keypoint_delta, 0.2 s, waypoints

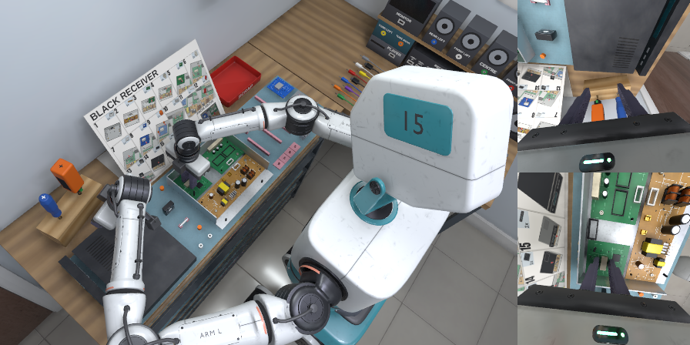R -73 1063 545, 1 100 0, 78 -1 -62, 24. L -269 942 382, -43 89 19, -41 0 -91, 66. Base. Camera 1109, 12 87 48, 99 -14 0

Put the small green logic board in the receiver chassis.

R508451506501499498494500503 L539505494540511560533511471 B500501500
